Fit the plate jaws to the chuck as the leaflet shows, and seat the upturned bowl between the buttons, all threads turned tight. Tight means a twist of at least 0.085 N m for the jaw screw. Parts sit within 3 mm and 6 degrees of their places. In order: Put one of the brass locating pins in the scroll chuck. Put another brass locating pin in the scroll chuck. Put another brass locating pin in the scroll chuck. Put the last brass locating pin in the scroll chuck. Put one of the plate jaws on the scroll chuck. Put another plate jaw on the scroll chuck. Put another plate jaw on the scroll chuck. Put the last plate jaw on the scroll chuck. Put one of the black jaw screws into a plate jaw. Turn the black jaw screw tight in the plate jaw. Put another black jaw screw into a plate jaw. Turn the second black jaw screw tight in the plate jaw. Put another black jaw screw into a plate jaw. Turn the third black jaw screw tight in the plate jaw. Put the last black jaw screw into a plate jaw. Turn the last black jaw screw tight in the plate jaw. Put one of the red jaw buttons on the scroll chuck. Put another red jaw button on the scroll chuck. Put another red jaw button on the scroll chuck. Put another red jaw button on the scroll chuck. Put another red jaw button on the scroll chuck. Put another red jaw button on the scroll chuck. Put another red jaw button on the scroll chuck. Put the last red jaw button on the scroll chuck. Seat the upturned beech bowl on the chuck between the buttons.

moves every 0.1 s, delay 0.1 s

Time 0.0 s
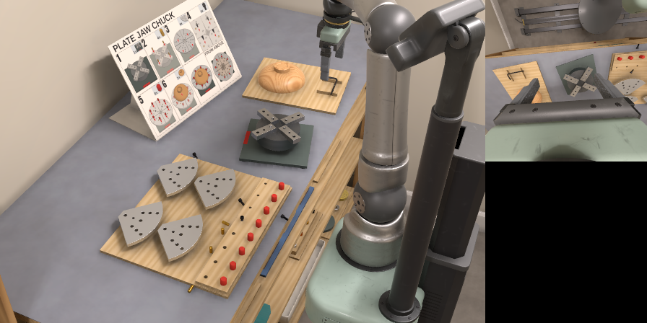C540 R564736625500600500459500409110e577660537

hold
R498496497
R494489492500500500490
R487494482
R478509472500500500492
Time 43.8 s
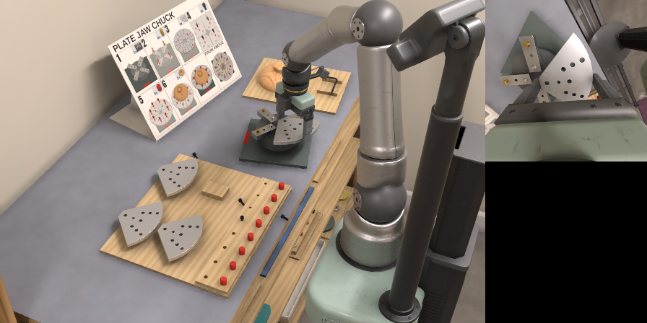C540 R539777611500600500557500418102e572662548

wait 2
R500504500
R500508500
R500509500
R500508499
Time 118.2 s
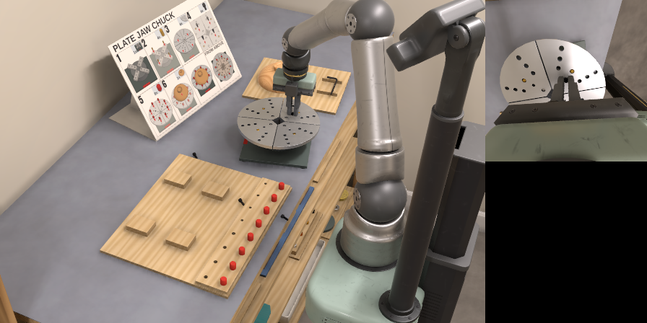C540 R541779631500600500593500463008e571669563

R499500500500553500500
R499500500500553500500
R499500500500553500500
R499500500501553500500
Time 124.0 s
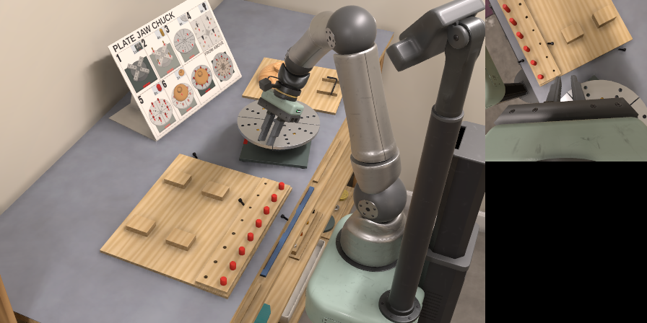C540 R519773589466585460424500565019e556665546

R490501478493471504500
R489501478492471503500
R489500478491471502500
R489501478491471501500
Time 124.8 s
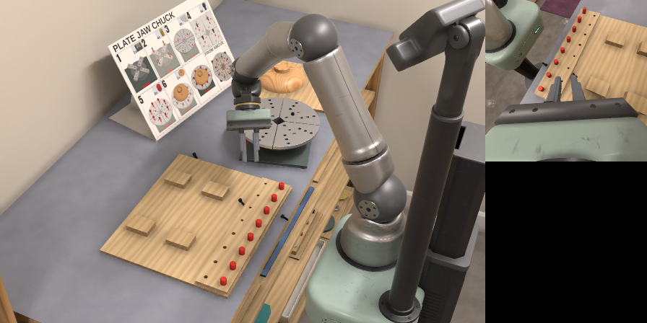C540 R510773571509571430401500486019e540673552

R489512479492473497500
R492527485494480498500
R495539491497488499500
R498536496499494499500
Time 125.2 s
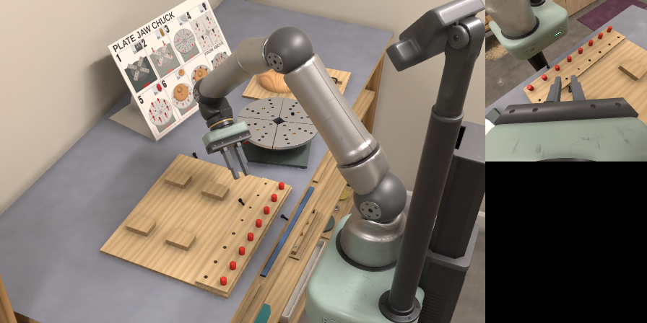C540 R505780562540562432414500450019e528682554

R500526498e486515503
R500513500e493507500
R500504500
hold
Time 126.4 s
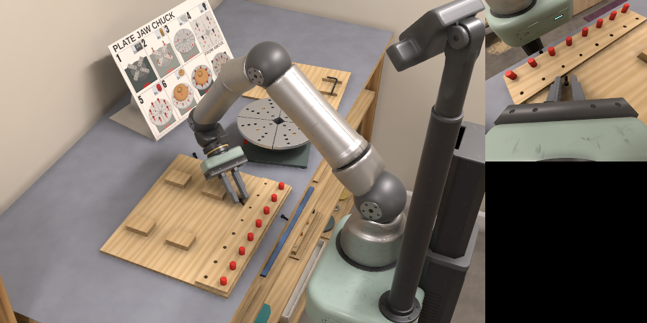C540 R505797561543561433416500446019e519691557

hold
R500501500500501500481
hold
hold
hold
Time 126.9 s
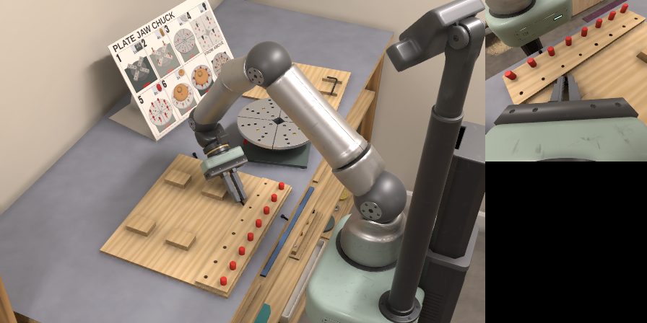C540 R504797561543561433416500446009e519692557

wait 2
R500489500
R500474500
R501460501501500501500
R502453505502500502500
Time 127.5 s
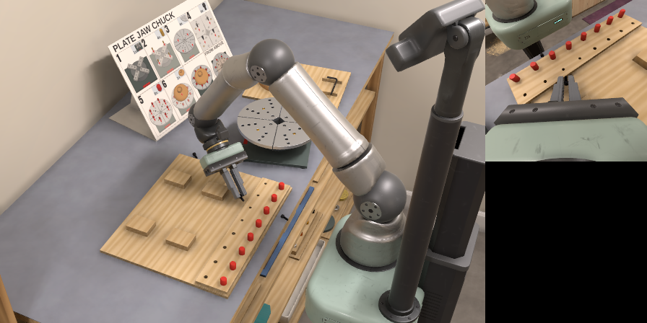C540 R504791561542561433416500446009e521688556

R505459519509502505500
R509470535516505509500
R512483547522507512500
R514492553526507514500
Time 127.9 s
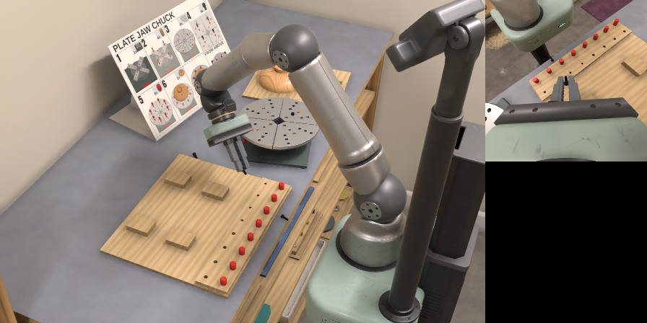C540 R507774569534573441414500450009e534676550

R514496555527507514500
R514496556528508513500
R514496556529508512500
R514496556530507512500
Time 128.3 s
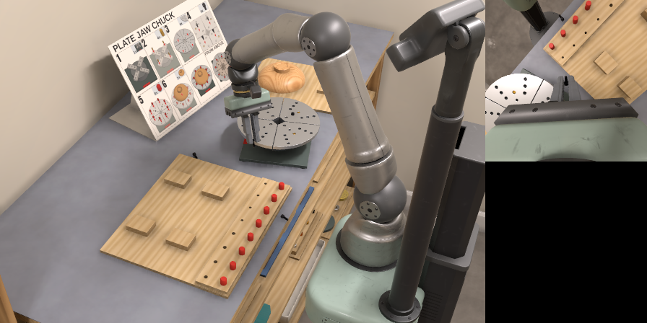C540 R513771593512595472408500460009e548667545

R514497556530508511500
R513497556530508510500
R513498555530508508500
R513501552528507507500
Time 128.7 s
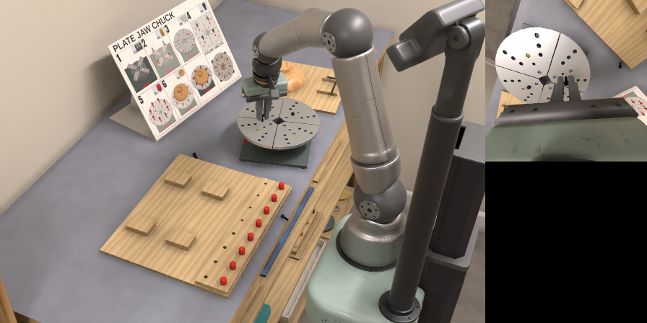C540 R519770618495599516404500472009e557663541

R508510535520505505500
R504517517510502502500
R500512505504501501500
R500505501
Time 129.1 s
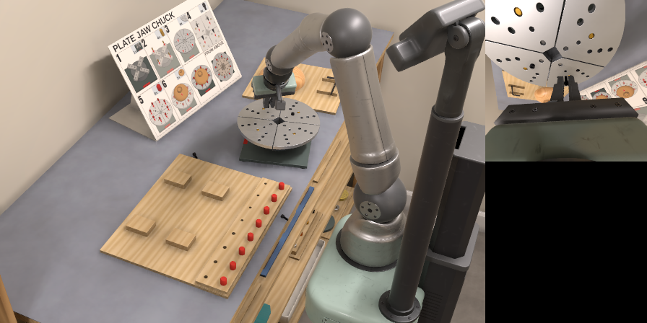C540 R523773634491589544402500479009e555664542

hold
hold
hold
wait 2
R499504500
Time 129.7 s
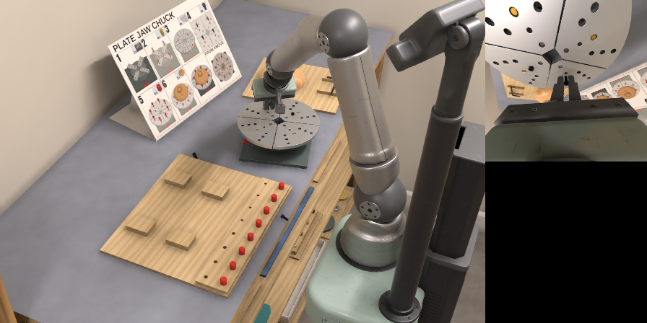C540 R523774634490589545402500480009e555664542

R499509499
R500510499
R500507500
R500504500499500500500
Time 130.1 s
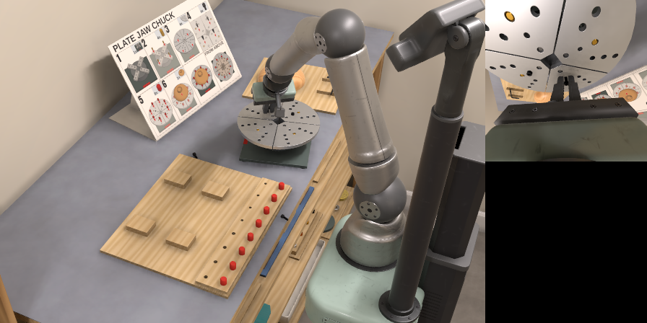C540 R523777634490589545402500480009e553665543

hold
hold
hold
R500500500500500500510
hold
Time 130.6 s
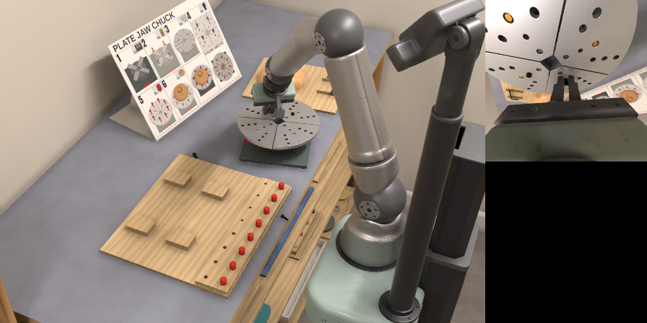C540 R523778634490589545402500480009e553665544

hold
hold
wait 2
R500500500498490499500
R500500500496479498500
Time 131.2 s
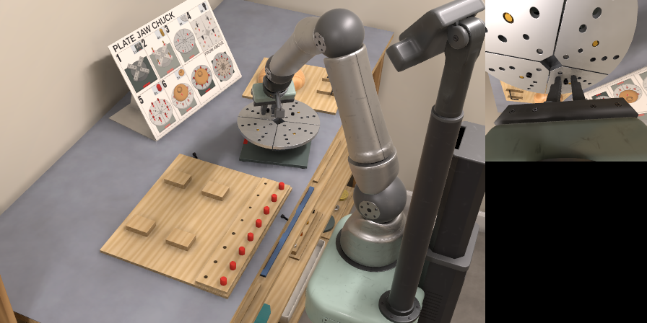C540 R523778634490589545402500480019e553665544

R501500502495472497500e524499518
R499499501494467497500
R499500500493464496500
R501500501494459494500
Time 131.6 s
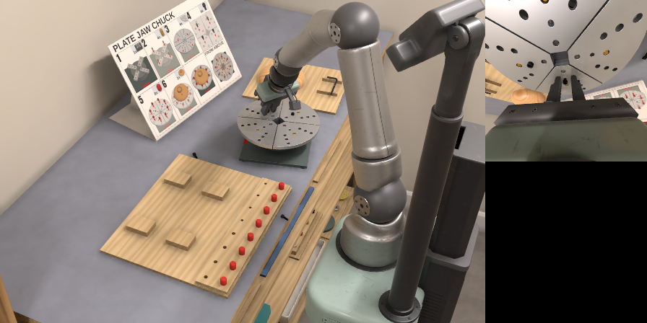C540 R523778634478593529422501438019e565666554

R500500501495456493500
R500499501495455492500
R500500501497455492500
R500501501499455492500
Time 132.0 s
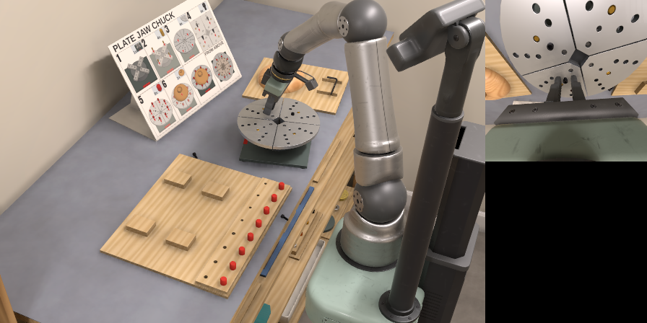C540 R523778634476597508469500405019e567669562

R501500501501455492500
R500500500502455493500
R500501500502454494500
R500501500503454495500
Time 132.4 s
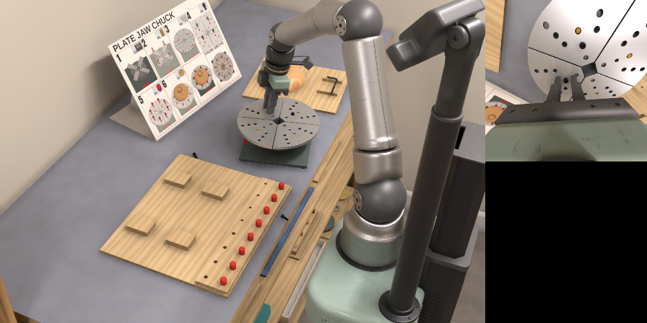C540 R523778634487599495537500407019e567672569

R500501501503455497500
R500501500503455497500
R500501500504455498500
R500501500505455499500
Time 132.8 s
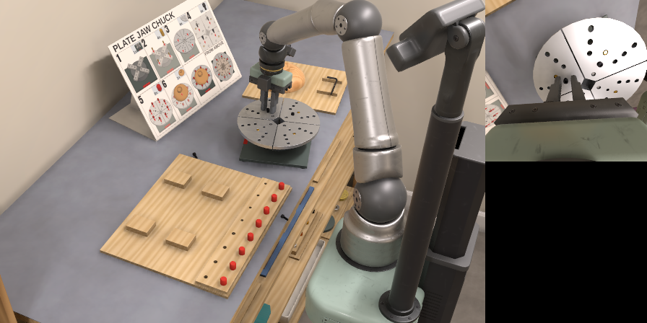C540 R523778635497600494588500453019e567674572

R500501500504460500500
R500501500502471500500
R500500500502482500500
R500500500501492500500
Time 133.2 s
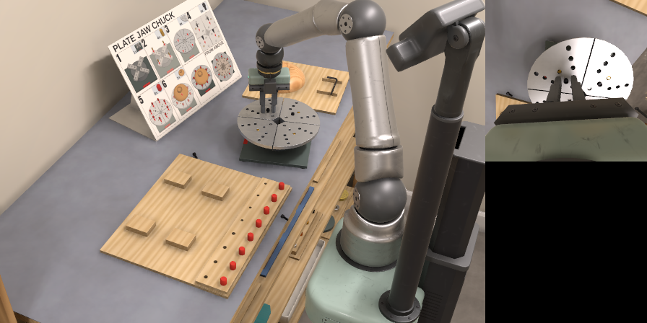C540 R523779634500600499600500509019e570674572

hold
hold
R500500500500500500481
hold
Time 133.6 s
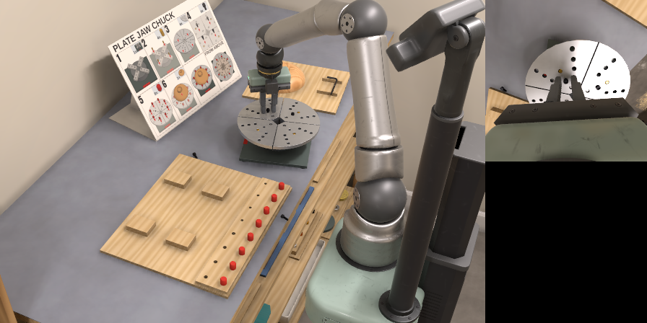C540 R523779634500600500599500517019e570674572

hold
hold
R500500500500510500500
R500500500500532500500
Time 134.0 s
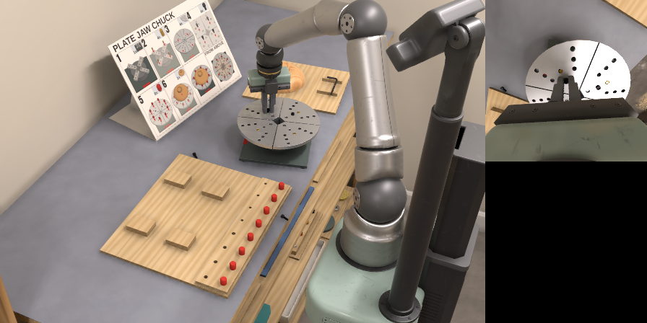C540 R523779634500600500599500515009e570674572

R500500500500548500500
R500500500500552500500
R500500500500552500500
R500500500500553500500
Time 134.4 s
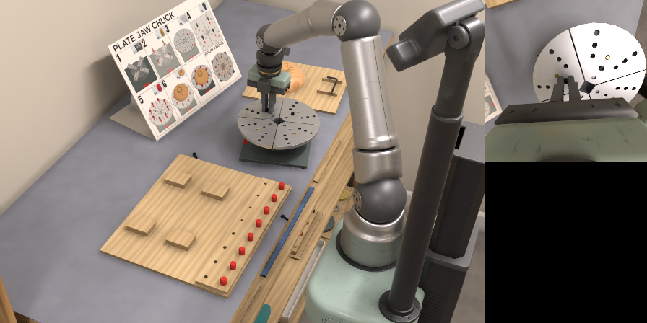C540 R523779634500600500585500448009e566673570

R500500500500553500500
R500500500500553500500
R500500500500553500500
R500500500500552500500
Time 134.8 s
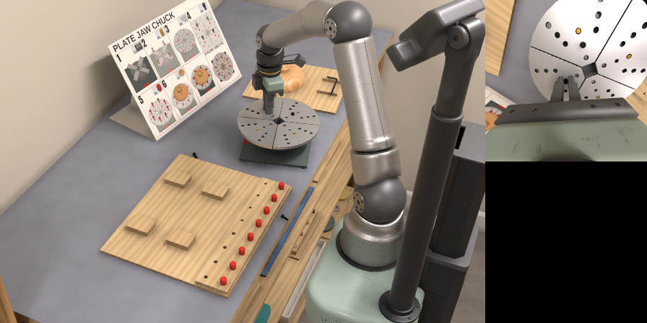C540 R523779635500600500520500402009e561673567

R500500500500552500500
R500500500500553499500
R500500500500553500500
R500500500500553500500
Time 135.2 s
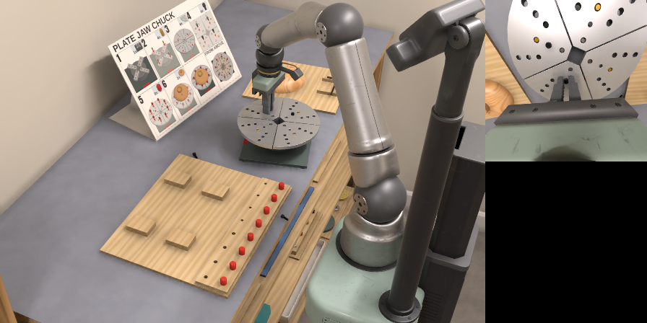C540 R523779635500600500443500418009e556673565

R500500500500553500500
R500500500500553500500
R500500500500552500500
R500500499500552500500
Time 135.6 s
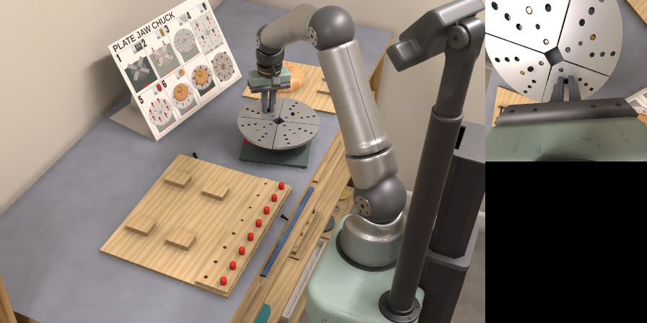C540 R523779635500600500401500485009e551673562

R500500499500553500500
R500500499500553500500
R500500500500553500500
R500500500500553500500
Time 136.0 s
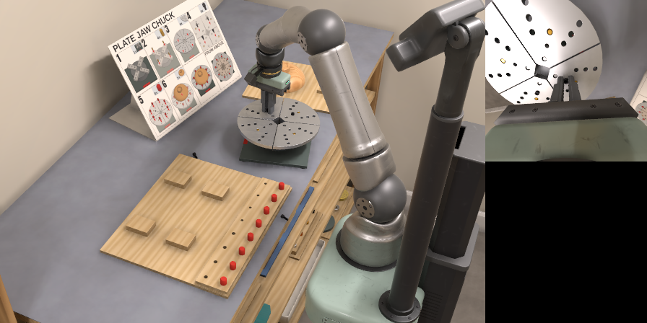C540 R523779635500600500421500561009e546674560

R500500500500552500500
R500500499500552500500
R500500499500553500500
R500500500500553500500
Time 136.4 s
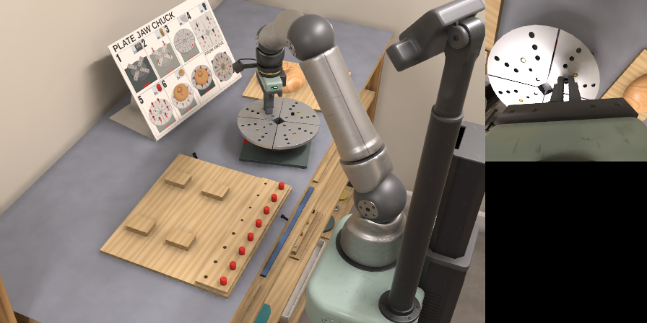C540 R523779635500600500499500600009e539676557

R500500500500553500500
R500500500500553500500
R500500500500542500500
R500500500500521500500
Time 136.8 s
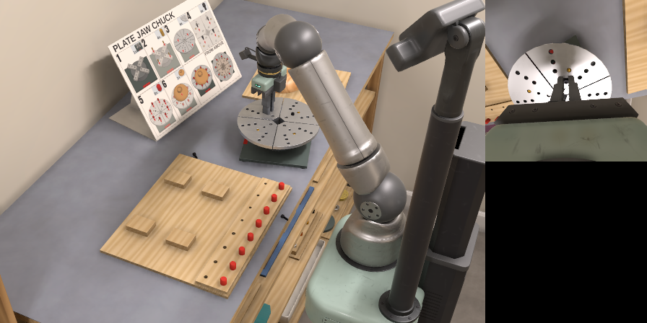C540 R523779635500600500567500574009e533679554

hold
hold
R500500500500493500510
R500500500500484500508
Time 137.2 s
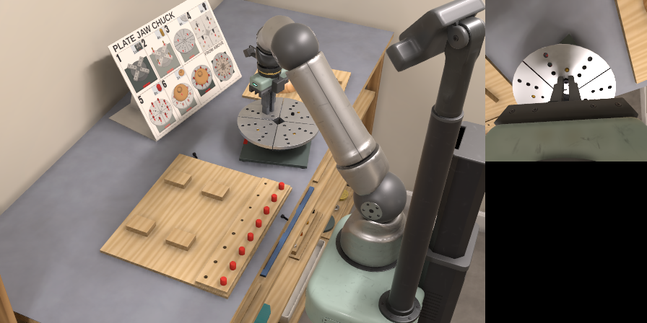C540 R523779635500600500570500571009e532679554

R500500500500469500500
R500500500500455500500
R500500500500450500500
R500500500500449500500
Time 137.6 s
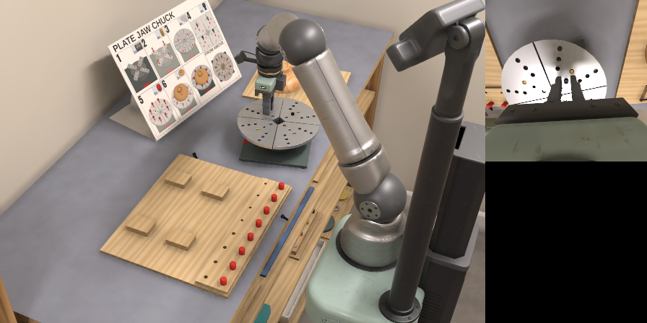C540 R523779635500600500524500597017e536677556

R500499500500448500500
R500500500500448500500
R500500500500448500500
R500500500500449500500
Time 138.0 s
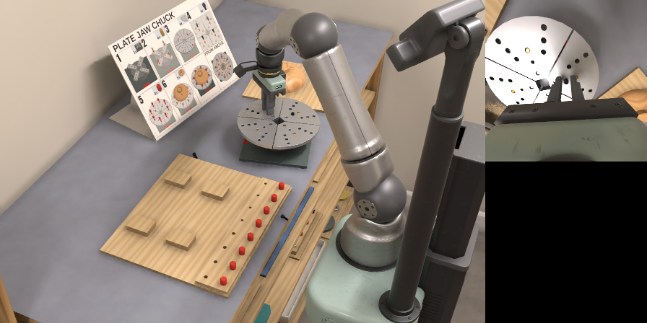C540 R523779635500600500439500579017e544675559

R500500500500449500500
R500500500500448500500
R501499500500448500500
R500500500500449500500
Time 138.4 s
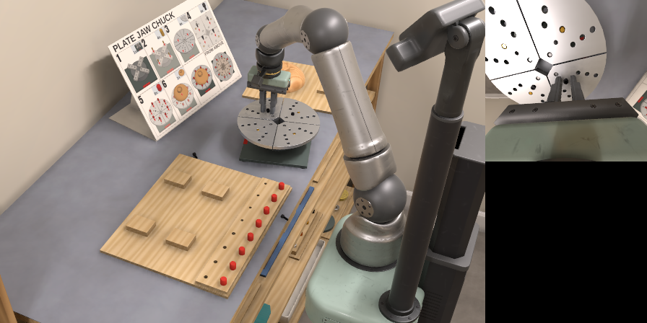C540 R523779635500600500401500513017e549673561

R500500500500448500500
R500500500500448500500
R500500500500449500500
R500500500500448500500
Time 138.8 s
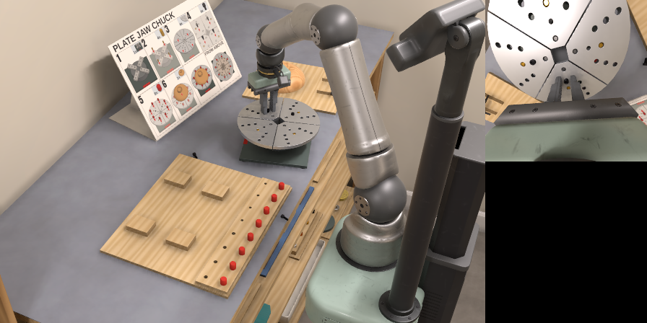C540 R523779634500600500416500446017e553673563

R500499500500448500500
R500500500500449500500
R500500500500449499500
R500500500500448499500
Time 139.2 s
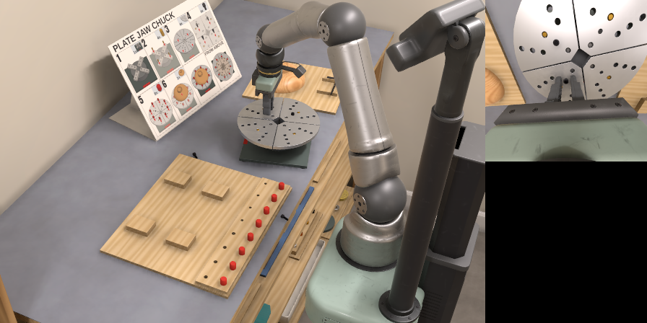C540 R523779635500600500479500402017e558673565

R500500500500448500500
R500500500500449500500
R500500500500448500500
R500500500500448500500
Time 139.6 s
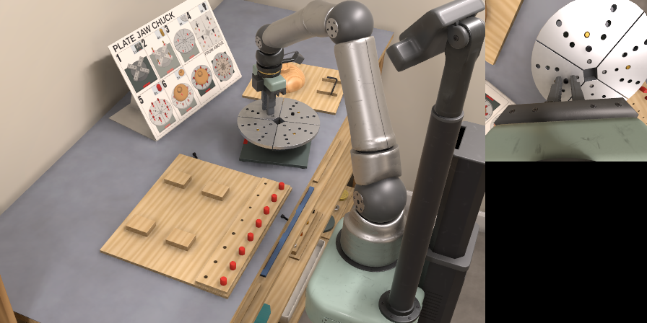C540 R523779634500600500555500416017e562673568

R501500500500449500500
R500500500499449500500
R500500500499448500500
R500500500500452500500
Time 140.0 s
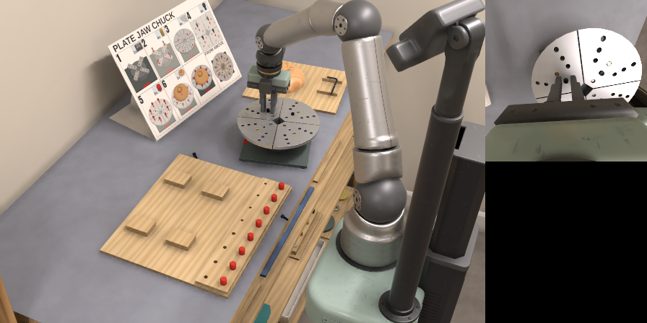C540 R523779635500600500598500480017e567673570

R500500500500470500500
hold
hold
R500500500500500501483
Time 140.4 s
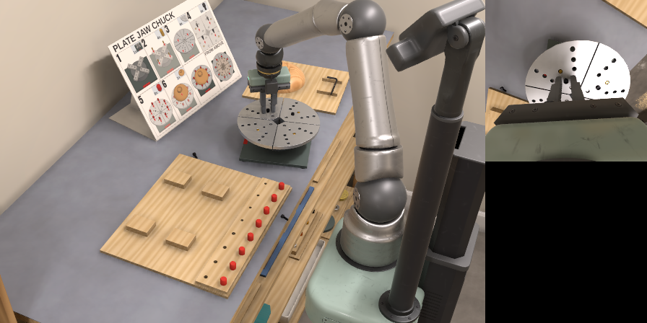C540 R523779635500600500599500517017e569674572

R500500500
hold
hold
R500500500500504500500
R500500500500523500500
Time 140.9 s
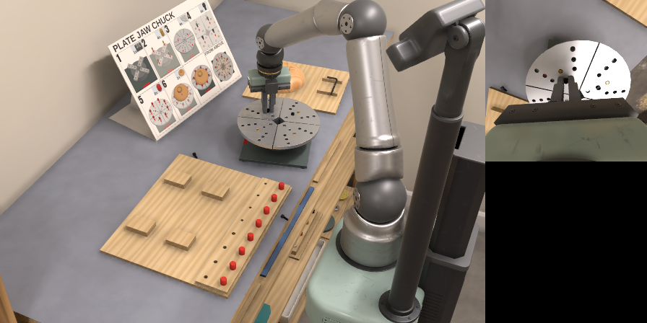C540 R523779635500600500599500517009e570674572

R500500500500543500500
R500500500500551499500
R500500500500552499500
R500500500500553500500
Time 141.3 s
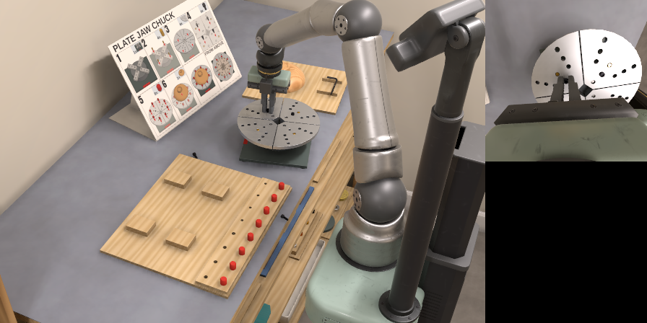C540 R523779635500600500593500464009e566673570

R500500500500553500500
R500500500500553500500
R500500500500553500500
R500500500500553500500
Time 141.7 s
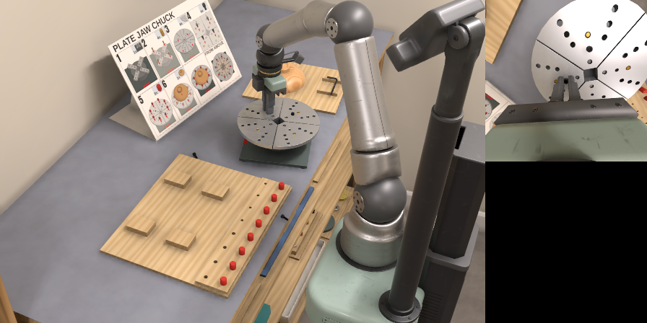C540 R523779635500600500538500407009e561673567

R500500500500552500500
R500500500500553499500
R500500500500553499500
R500500500500552500500
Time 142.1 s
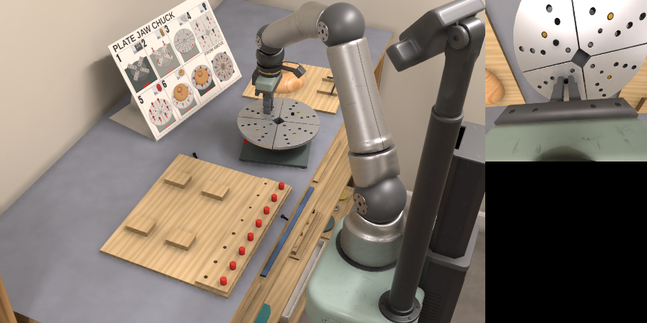C540 R523779635500600500459500409009e556673565

R500500500500553500500
R500500500500553500500
R500500500500553500500
R500500500500553500500
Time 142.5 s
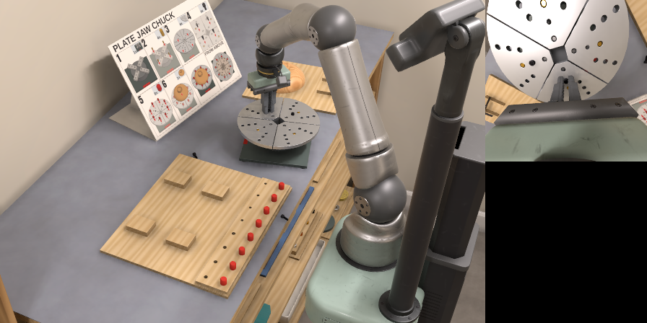C540 R523779635500600500406500467009e552673563

R500500500500553500500
R500500500500553500500
R500500500500552500500
R500500500500552500500
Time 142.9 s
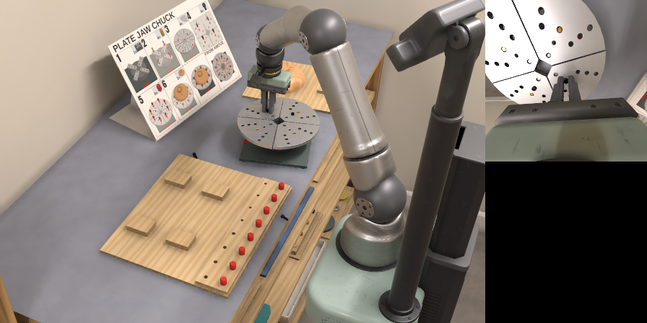C540 R523779635500600500411500546009e546674560

R500500500500553500500
R500500500500553499500
R500500500500553499500
R500500500500553500500
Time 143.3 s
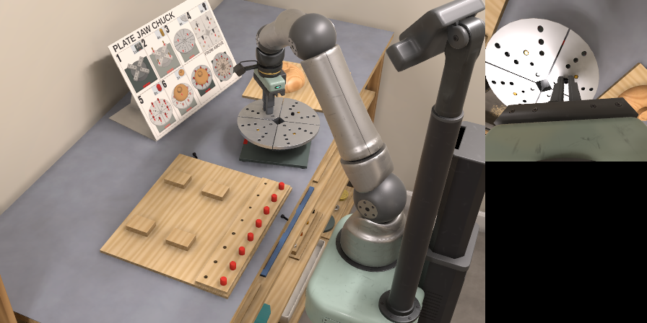C540 R523779635500600500481500598009e539676557

R500500500500553500500
R500500500500553500500
R500500500500549500500
R500500500500530499500
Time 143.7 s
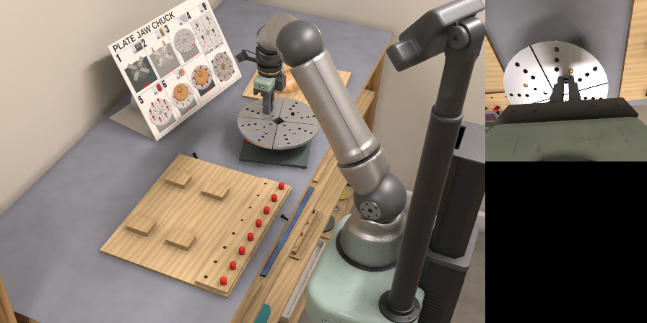C540 R523779635500600500550500587009e534678555

hold
R500500500500501500500
hold
R500500500500499500510
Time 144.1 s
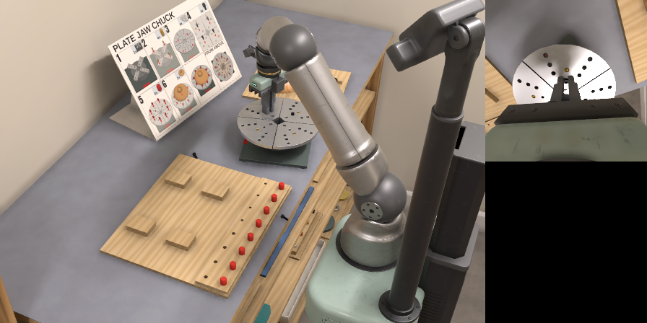C540 R523779635500600500571500570009e531680554

R500500500500493500508
R500500500500485500500
R500500500500469500500
R500500500500455500500
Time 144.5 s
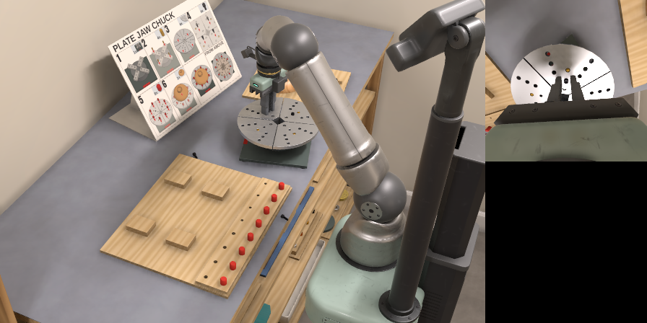C540 R523779635500600500563500578017e532679555

R501500500500449500500
R500500500500449500500
R500499500500449500500
R500499500500448500500
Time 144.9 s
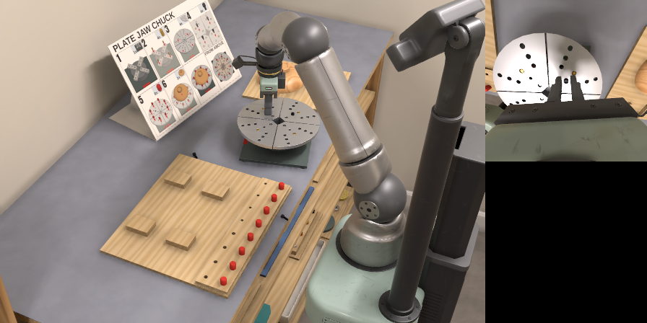C540 R523779635500600500495500600017e538676557

R500500500500448500500
R500500500499449500500
R500500500499449500500
R500500500500448500500
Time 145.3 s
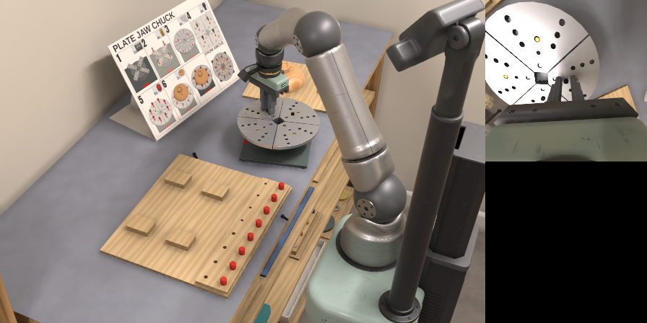C540 R523779635500600500425500566017e544674559

R500500500500448500500
R500500500500449500500
R500500500500449500500
R501500500499448500500
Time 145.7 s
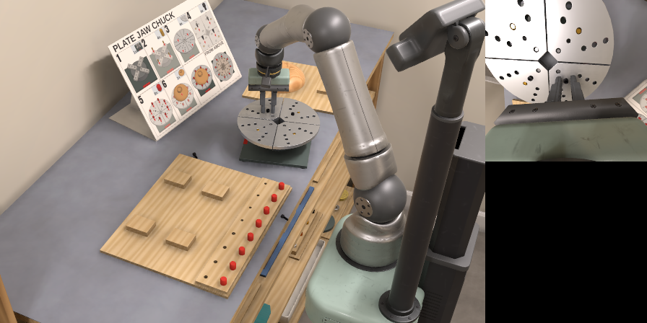C540 R523779635500600500400500493017e550673562

R501500500499448500500
R500500500500448500500
R499499500500449500500
R500500500500449500500
